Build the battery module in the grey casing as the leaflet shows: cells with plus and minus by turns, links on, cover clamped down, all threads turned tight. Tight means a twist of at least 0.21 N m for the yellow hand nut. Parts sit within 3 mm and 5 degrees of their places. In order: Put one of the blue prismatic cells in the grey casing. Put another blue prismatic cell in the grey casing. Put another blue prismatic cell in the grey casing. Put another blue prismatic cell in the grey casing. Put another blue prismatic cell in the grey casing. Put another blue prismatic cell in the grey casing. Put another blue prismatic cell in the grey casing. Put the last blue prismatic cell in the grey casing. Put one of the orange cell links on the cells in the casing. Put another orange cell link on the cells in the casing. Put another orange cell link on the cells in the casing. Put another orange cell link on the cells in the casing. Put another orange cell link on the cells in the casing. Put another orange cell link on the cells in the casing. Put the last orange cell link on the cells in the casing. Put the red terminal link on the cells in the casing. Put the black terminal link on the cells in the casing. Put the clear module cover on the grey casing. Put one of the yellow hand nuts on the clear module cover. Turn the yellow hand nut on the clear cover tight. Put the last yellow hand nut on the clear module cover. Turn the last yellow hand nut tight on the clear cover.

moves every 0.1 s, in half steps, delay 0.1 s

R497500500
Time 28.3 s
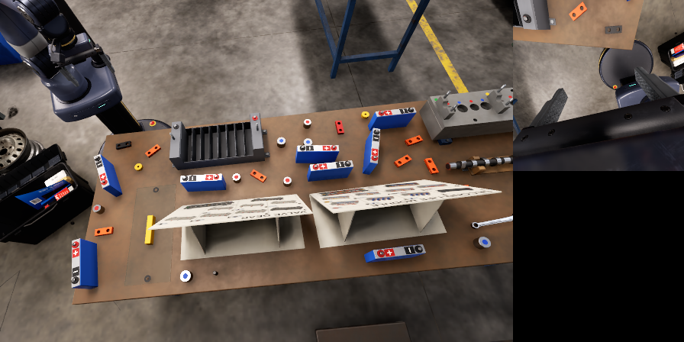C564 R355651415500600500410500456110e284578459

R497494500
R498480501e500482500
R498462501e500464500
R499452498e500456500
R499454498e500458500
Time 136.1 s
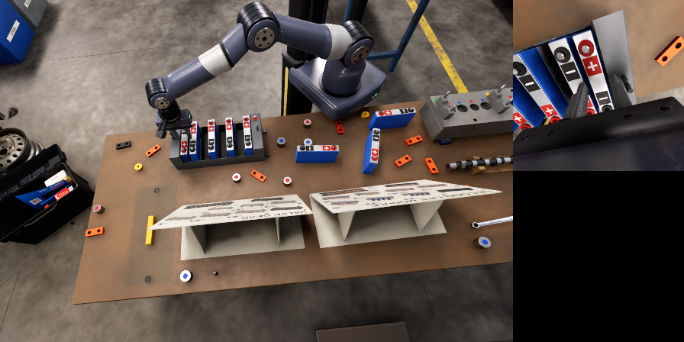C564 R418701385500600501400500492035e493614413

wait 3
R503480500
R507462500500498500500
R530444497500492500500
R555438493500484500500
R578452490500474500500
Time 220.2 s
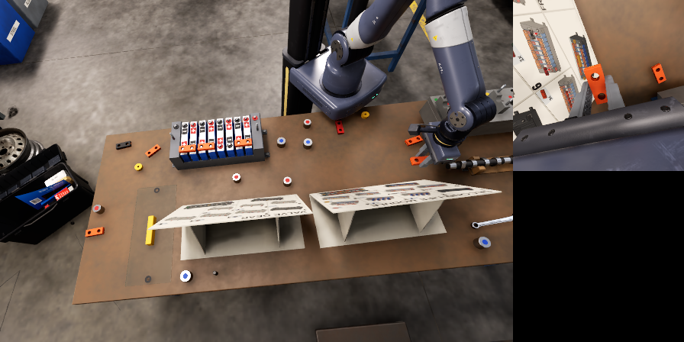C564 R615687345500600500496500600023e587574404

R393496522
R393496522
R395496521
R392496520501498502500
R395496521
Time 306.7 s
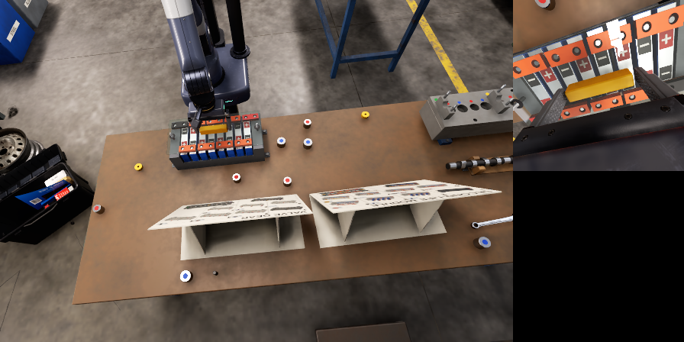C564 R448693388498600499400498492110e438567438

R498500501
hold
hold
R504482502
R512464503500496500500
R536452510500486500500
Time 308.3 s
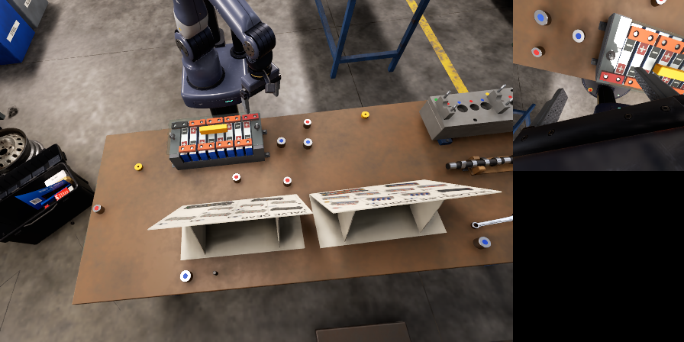C564 R495673399498600499421498439110e445565448

R597528518502466499500
R597534518502466499500
R597534518500466497500
R597534518500466497500
R595534518502466499500
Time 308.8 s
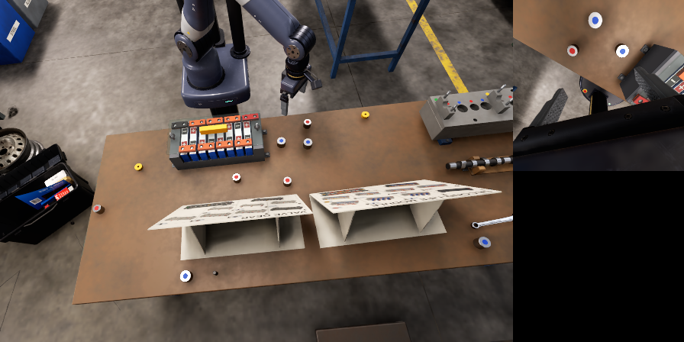C564 R523681405499600500445499416110e463571441

R595534518500466500500
R596532520499466498500
R596532520500464497500
R596532520500464497500
R595532518500466497500
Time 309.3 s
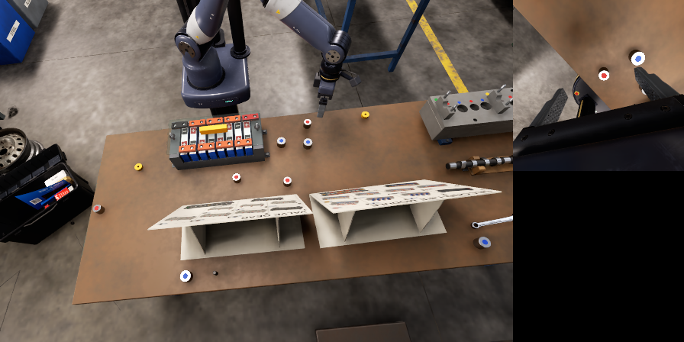C564 R550691410499600500476499403110e484582438

R595532518502466499500
R596532520500466500500
R596532520499466498500
R596532520500466497500
R595534518500468497500
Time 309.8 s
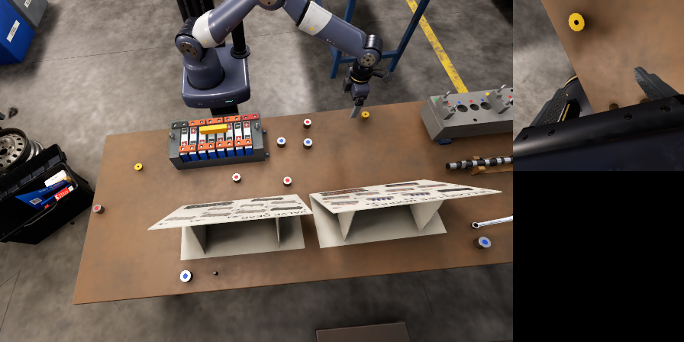C564 R574699415499600500506500400110e503601438

R589538517500470497500
R577538514499472498500
R553536510499480498500
R528530506500490497500
R510516503
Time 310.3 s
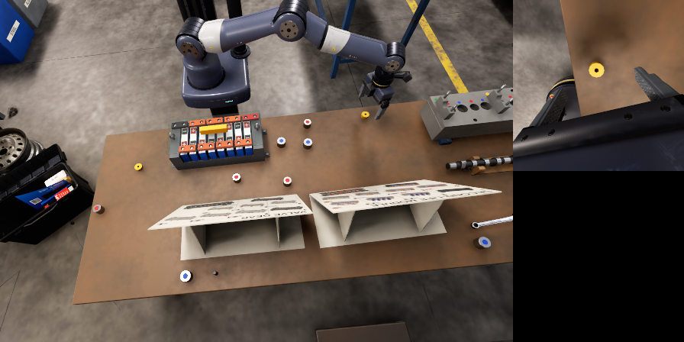C564 R597711419500600500533500406110e517627439

R503504500
R500498500500500500500
hold
R497498500
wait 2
R496514501500500500460
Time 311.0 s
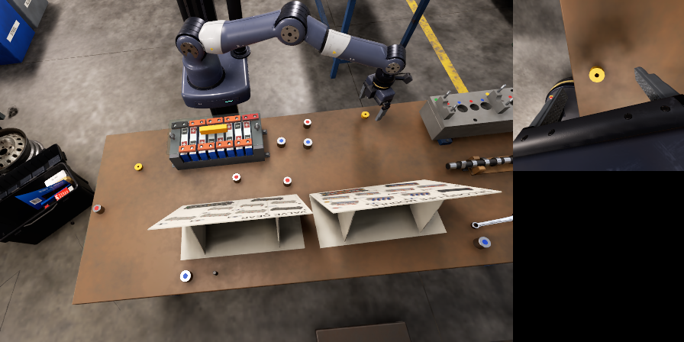C564 R598713419500600500533500406110e518631439

R495530504500500500460
R495546504500500500460
R495550504500500500460
R496542501500500500460
R496528501499500498466
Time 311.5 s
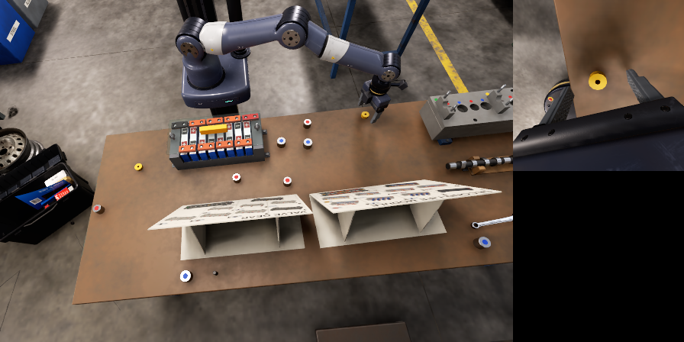C564 R597722420500600500533500406082e519635439

R497512500
hold
R498498501
hold
hold
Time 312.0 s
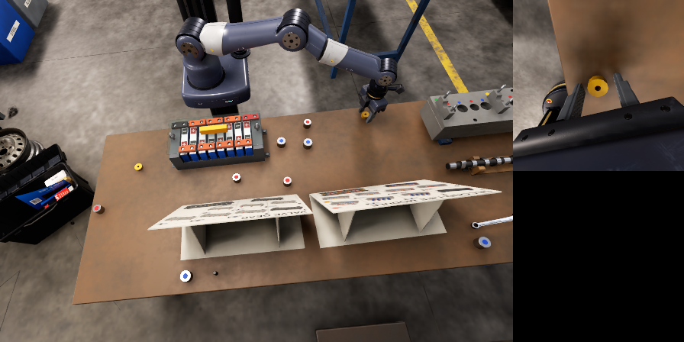C564 R597726420500600500533500406048e519636439

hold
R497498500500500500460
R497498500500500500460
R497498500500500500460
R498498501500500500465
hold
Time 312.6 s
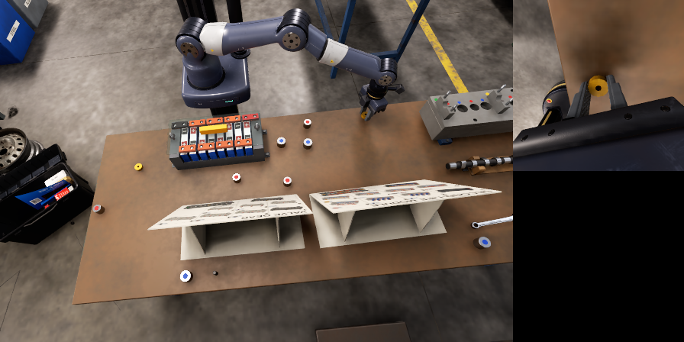C564 R597726420500600500533500406027e519636439

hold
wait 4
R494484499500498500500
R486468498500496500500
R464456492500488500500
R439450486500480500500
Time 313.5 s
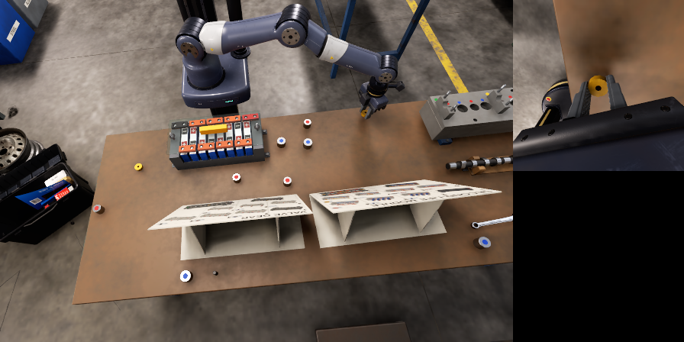C564 R595722419500600500536500407027e519633439

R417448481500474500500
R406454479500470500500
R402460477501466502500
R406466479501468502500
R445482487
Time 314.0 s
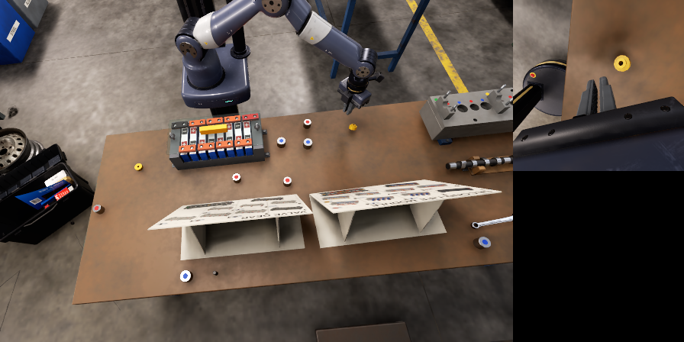C564 R572709414501600500560500420003e505605437

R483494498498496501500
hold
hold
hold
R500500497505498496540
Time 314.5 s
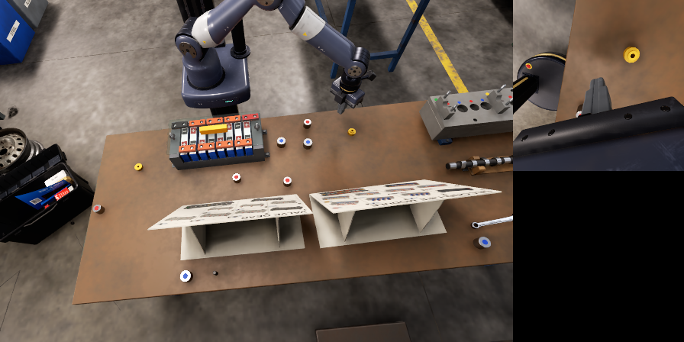C564 R567708413500600500564499423000e501600436

R504502492510496493540
R506504485514494489540
R509504483519490485533
R510506480522488483500
R513508480524488482500
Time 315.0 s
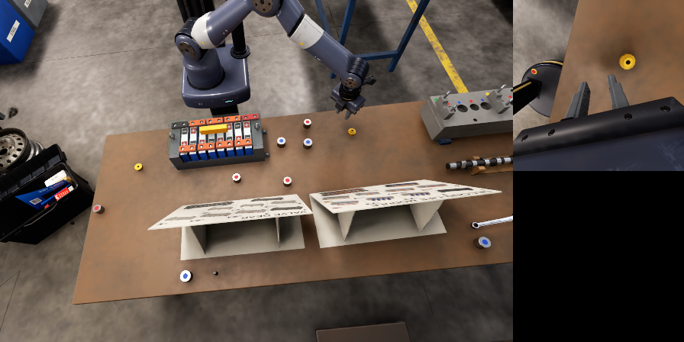C564 R570709409509599513569503427035e500601431

R514510479525488480500
R513512477525488480500
R513512477523490477500
R513514477525490476500
R513516477525490476500
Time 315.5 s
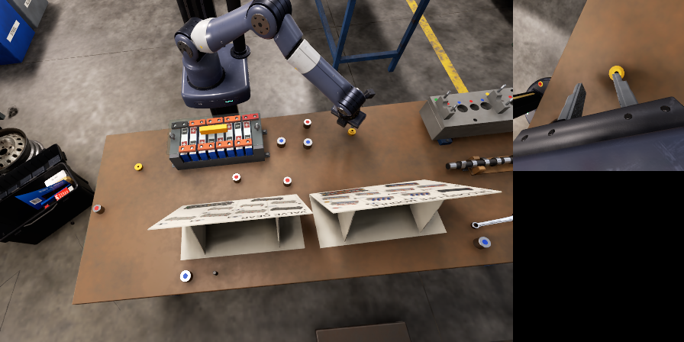C564 R573712404523591534576505435046e500609420

R511520479523490477500
R511520481521490479500
R511518481520492480500
R509512485513494485500
R504508492509496488500
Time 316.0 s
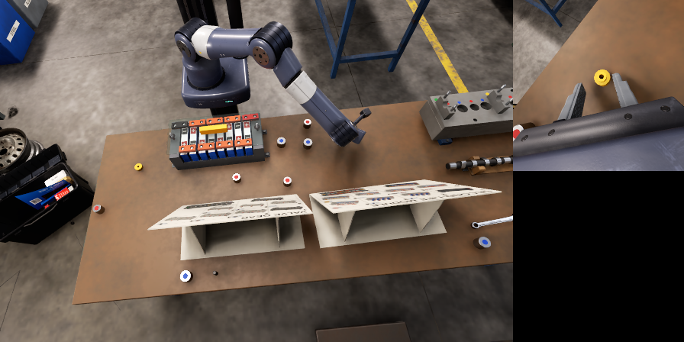C564 R577718397537574556583501444046e501624408

hold
hold
R498498501
hold
R500500503
R502506509
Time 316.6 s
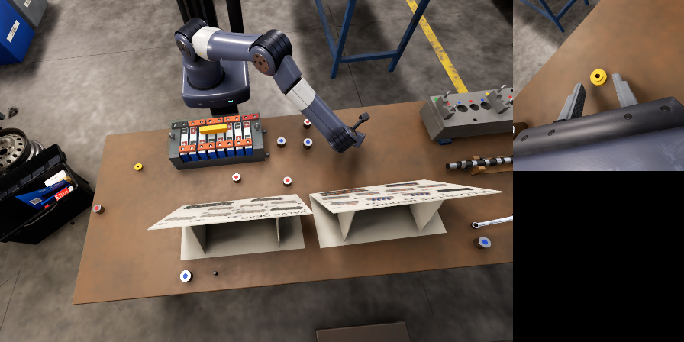C564 R578719396539571559583500445046e501628406

R507512515
R509516518
R511518517
R508514514
R504510512
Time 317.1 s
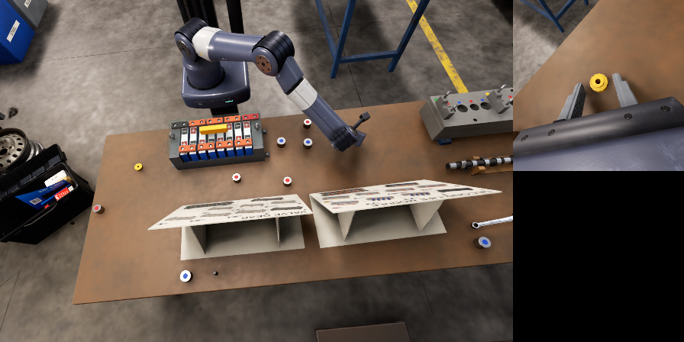C564 R580723400539571559583500445046e503631407

R502504509
R500500503
hold
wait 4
R498498504
hold
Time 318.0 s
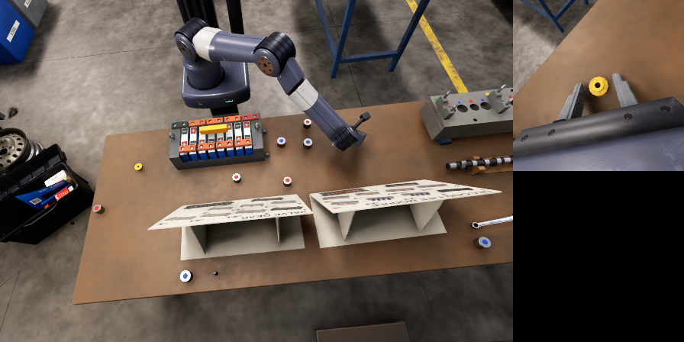C564 R581724401539571559583500445046e503632408

hold
hold
R498496501500500500460
R498496501500500500460
R498498501500500500460
R498498501500500500466
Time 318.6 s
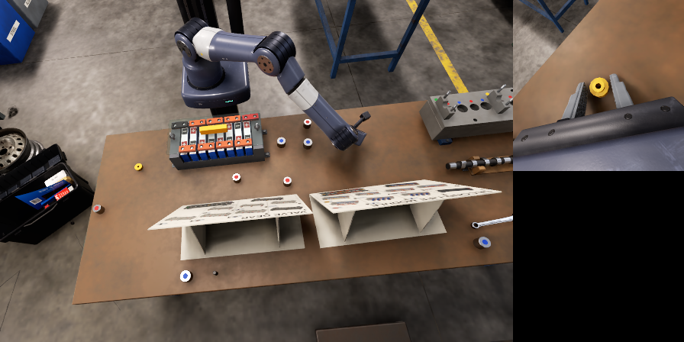C564 R581724402539571559583500445034e503631408

hold
hold
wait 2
R496496501495500504500
R492494499490502507500
R490488497483500511500
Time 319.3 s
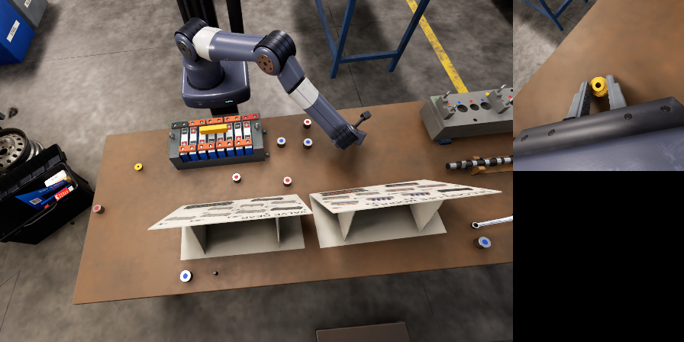C564 R581724401538573557583500445027e503631408

R488484497477500515500
R486484498472500519500
R486486498470500520500
R485490497470500520500
R485492497470500520500
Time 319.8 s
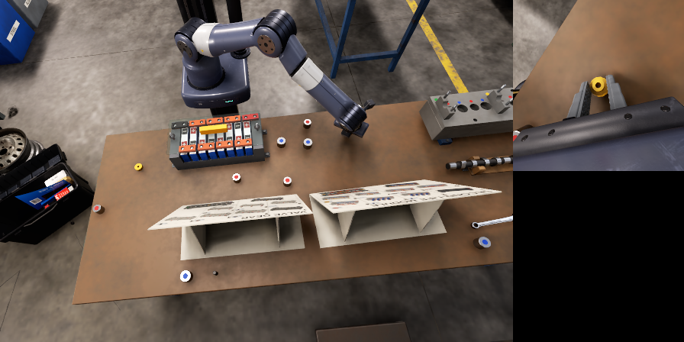C564 R578720400525589538583500444027e504620415

R486492495470500520500
R485494497470500520500
R485494497469500519500
R485496497469500519500
R486496495472500519500
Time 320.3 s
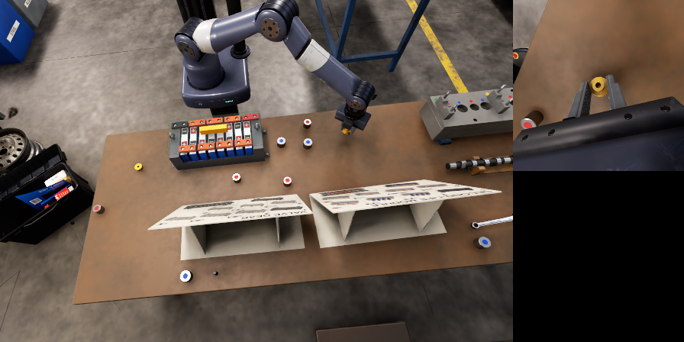C564 R574719399507599510583500444027e506614423

R486496495472500519500
R484498495470500520500
R485500497470500520500
R485500497470500520500
R486500495472500519500
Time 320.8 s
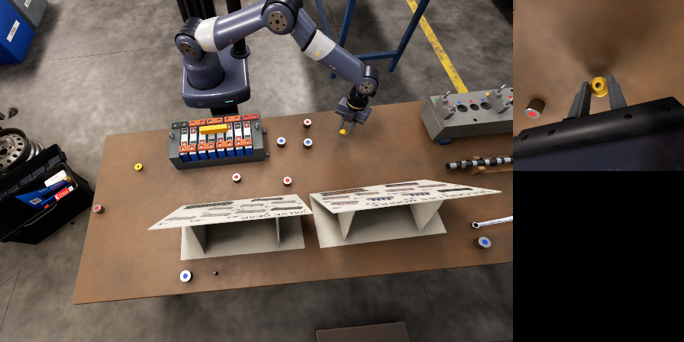C564 R571719397488598482583500445027e510615432

R486502495472500519500
R485502497469500519500
R485506497469500519500
R485508497472500519500
R486510495472500519500
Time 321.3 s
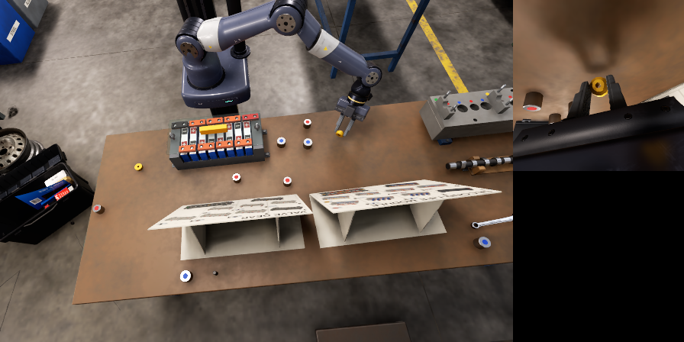C564 R567720396471585456583500445027e515622439

R488510497473500518500
R490508497480500513500
R493504498486500508500
R494500499
R496500501498500501500
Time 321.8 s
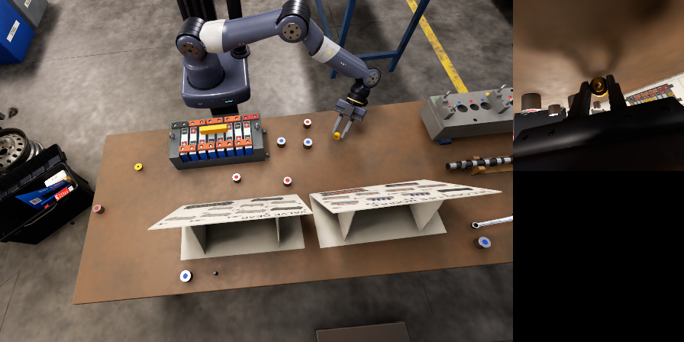C564 R565723395461571441583500445027e519632443

hold
hold
hold
R500504500
R500508500
R498508501
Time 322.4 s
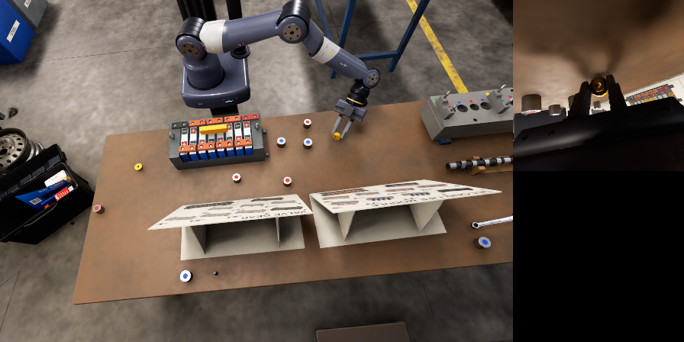C564 R565724395461571441583500445027e520632443

R498508501
hold
R497498500
hold
hold
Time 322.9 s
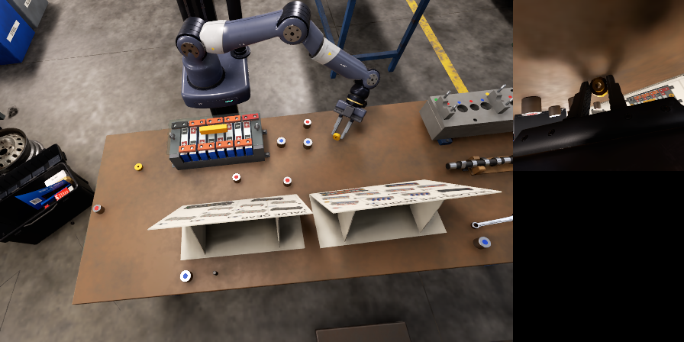C564 R565724395461570441583500445027e520633443

R498498501
hold
hold
R497498500500500500519
hold
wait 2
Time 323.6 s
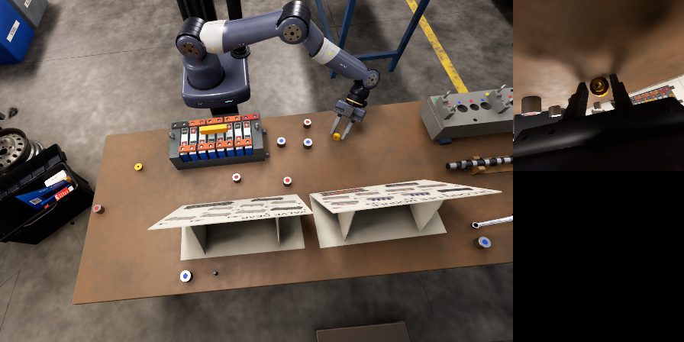C564 R565724395461571441583500445041e520633443

hold
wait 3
R498498501505500496500
R498496501511500491500
R497492500517500487500
R497490500523500485500
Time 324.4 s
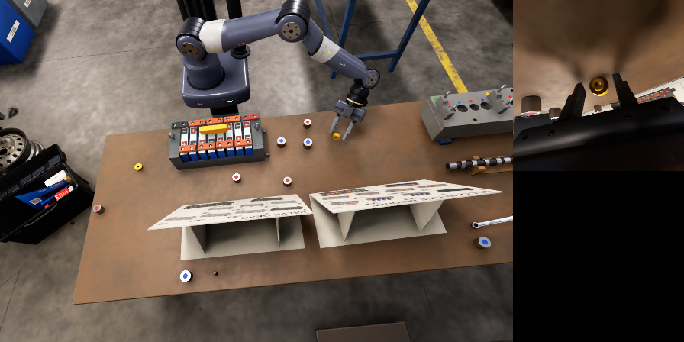C564 R565724395464576446583500445046e519630442

R496488498527500482500
R497492500528500481500
R497494500531500481500
R497496500531500481500
R497496500530500480500
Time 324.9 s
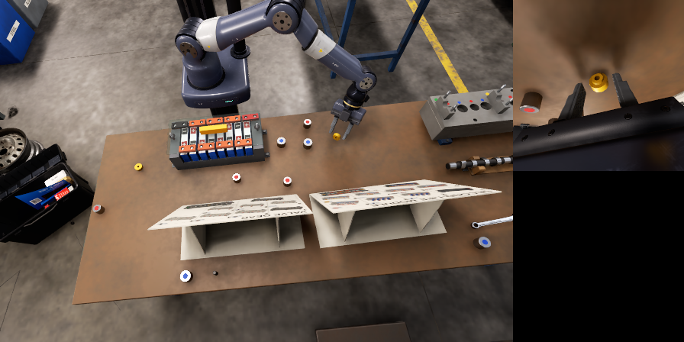C564 R565722395478592468583500445046e512618436

R497494500530500480500
R497496500530500480500
R498498501530500480500
R498498501530500480500
R499498498530500480500
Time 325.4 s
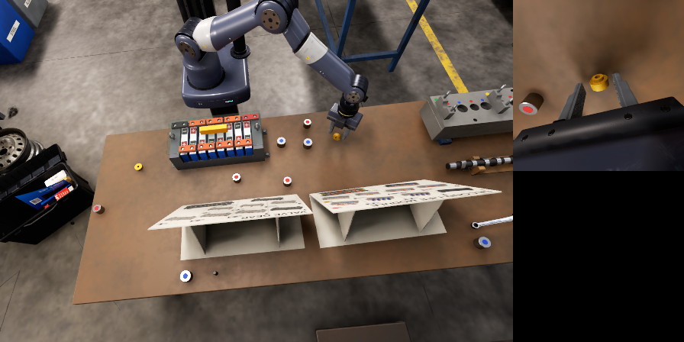C564 R565721395497600496583500444046e506611427

R497500500528500481500
R497500500530500480500
R497498500530500480500
R497500500530500480500
R498502501530500480500
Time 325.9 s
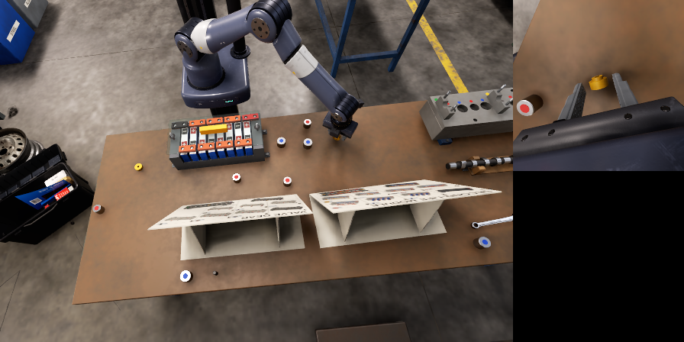C564 R565721395516596523583500444046e500611418

R498502501530500480500
R498502501528500481500
R497506500530500480500
R497506500528500481500
R497506500527500482500
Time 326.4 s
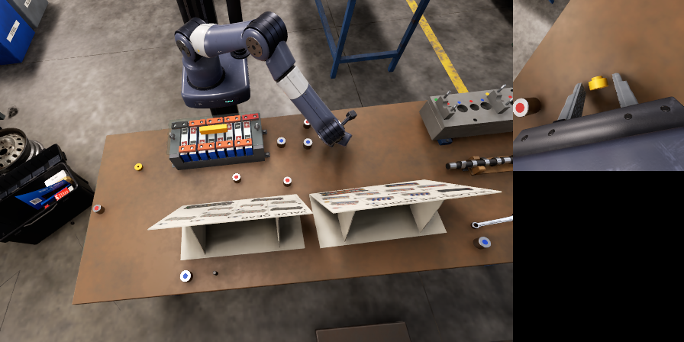C564 R564723394532581548583500444046e497617408

R498504501519498485500
R497502500513500490500
R498500501506500495500
hold
hold
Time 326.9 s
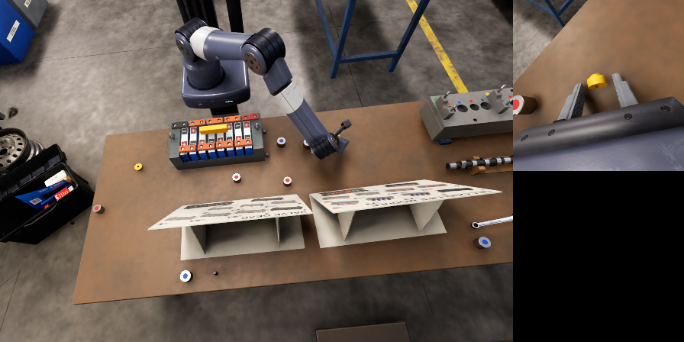C564 R564724394540571559583500445046e495624402

hold
R498498501500500500460
R498498501500500500460
R497498502500500500460
R497498502500500500467
hold
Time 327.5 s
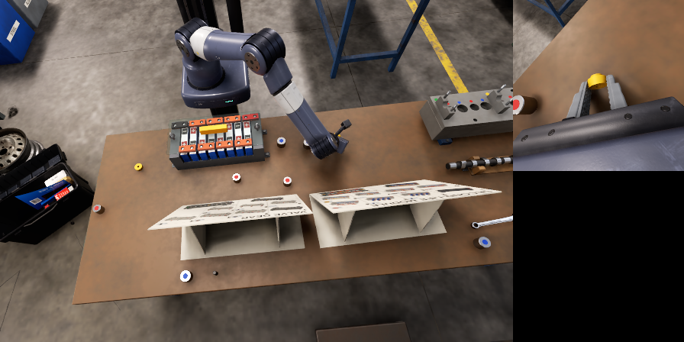C564 R564724394539571559583500445027e496624402

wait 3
R498496501495500504500
R498492501489500506500
R498490501481500512500
R498488501475500517500
R498486501472500519500
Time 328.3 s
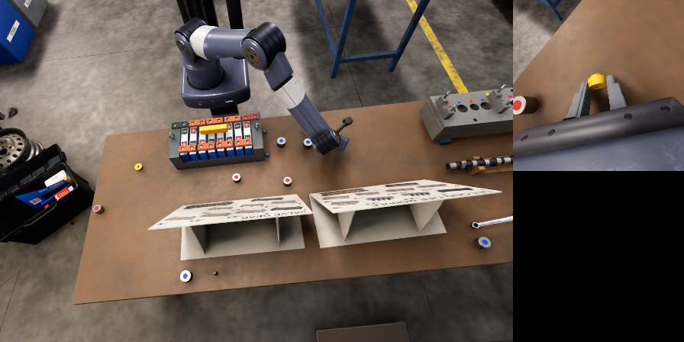C564 R564723394536577553583500445027e496620405

R498486501472500519500
R498490501472500519500
R497492502470500520500
R497494502470500520500
R498494501469500519500
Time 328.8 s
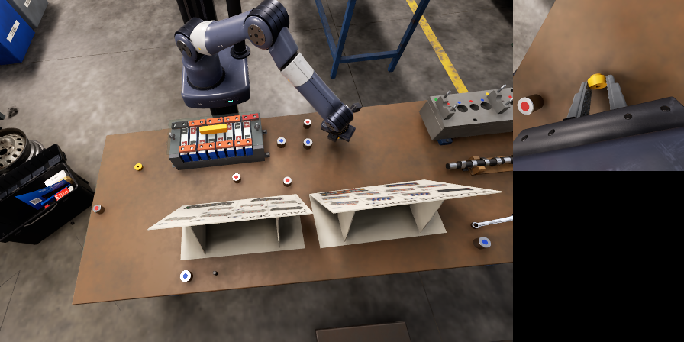C564 R564721394521592533583500445027e498612414

R498496501469500519500
R498496501470500520500
R498496501472500519500
R497496500472500519500
R497498500470500520500
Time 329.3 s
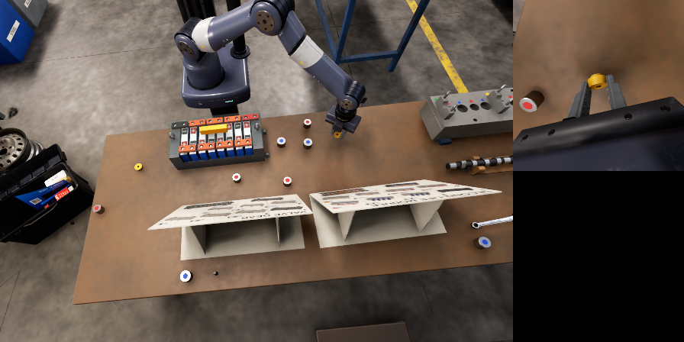C564 R564720394501600502583500445027e503609424

R498500501470502520500
R498500501469502519500
R497500500469500519500
R498500501470500520500
R498502501472500519500
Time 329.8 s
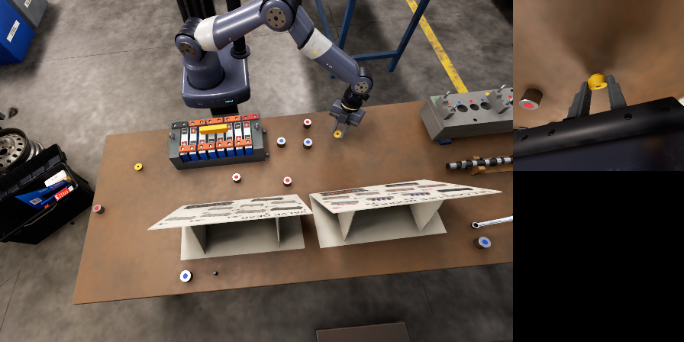C564 R564720394483595474583500444027e509614433

R498504501472500519500
R497506500470500520500
R497510500472500519500
R498510501475500517500
R498506501480500513500
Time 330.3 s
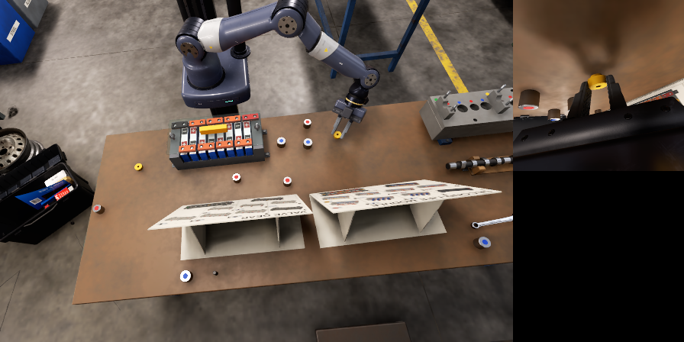C564 R564722394466580450583500444027e517625440

R498504501486500508500
R497502500492500503500
hold
hold
hold
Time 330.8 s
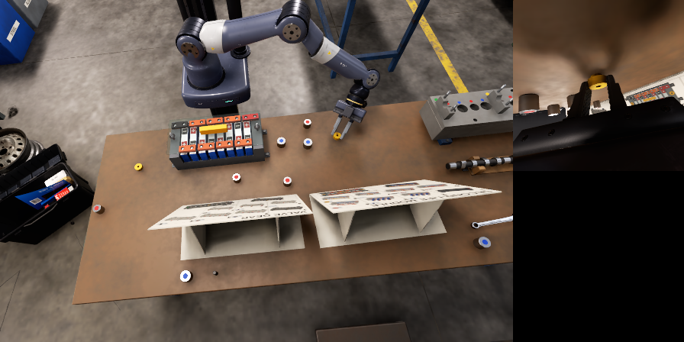C564 R564723394461571441583500444027e519632443

R498502501
R497508500
R497510500
R498498501
hold
R497498500
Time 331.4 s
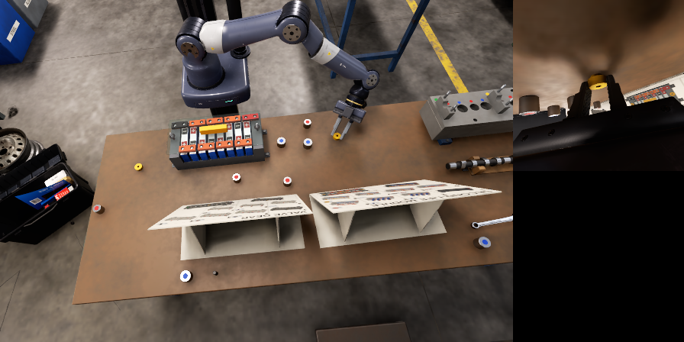C564 R564724394461571441583500444027e519632443

hold
hold
hold
R498498501500500500521
hold
hold
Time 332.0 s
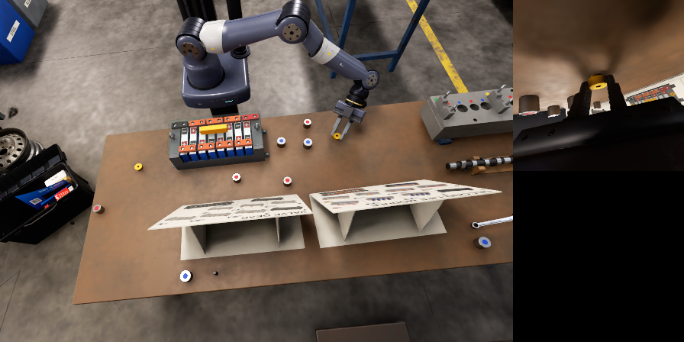C564 R564723394461571441583500444029e519632443

R497500500
hold
hold
R498482501502500499500
R498468501506500498500
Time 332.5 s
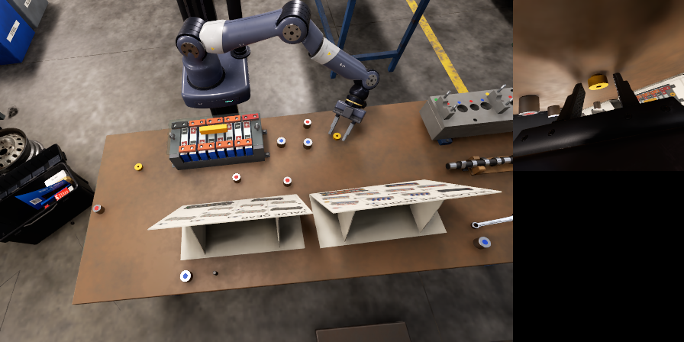C564 R564724394461571441583500444048e519632443

R497462500512500493500
R499464498519500485500
R499470498525500483500
R497480500528500481500
R498486501528500481500
